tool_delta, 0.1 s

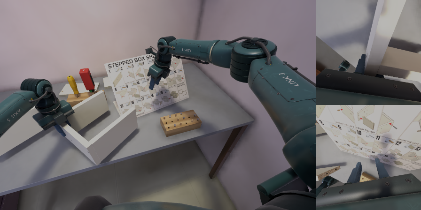R -17 404 596, -26 95 16, 54 0 84, 40. L -370 479 372, 2 100 -1, 59 0 81, 18. Base. Head -22 42. Camera 580, 0 67 74, 100 0 0

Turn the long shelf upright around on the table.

R499500499500500500500 L504468495499500521482 B500500500
